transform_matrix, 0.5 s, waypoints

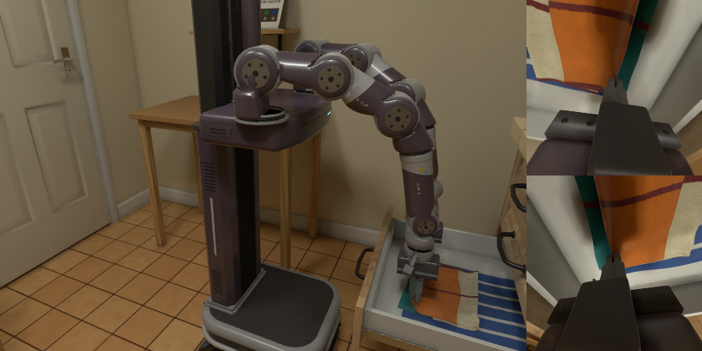R 458 -91 502, 7 1 -100, 100 0 7, 2. L 462 89 504, 7 0 -100, -100 1 -7, 2. Base. Camera 438 -946 1167, -41 83 -38, 90 44 -2
right matrix: 0.000 0.998 0.070 0.458 1.000 -0.001 0.005 -0.091 0.005 0.070 -0.998 0.502; gripper: 0.002
left matrix: -0.006 -0.997 0.075 0.462 -1.000 0.006 -0.002 0.089 0.001 -0.075 -0.997 0.504; gripper: 0.002
base: 0.000 0.000 0.000

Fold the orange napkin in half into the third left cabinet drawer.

right matrix: 0.009 0.999 0.041 0.447 1.000 -0.009 0.000 -0.092 0.001 0.041 -0.999 0.496; gripper: 0.021
left matrix: -0.007 -0.998 0.056 0.451 -1.000 0.007 -0.002 0.090 0.002 -0.056 -0.998 0.496; gripper: 0.018
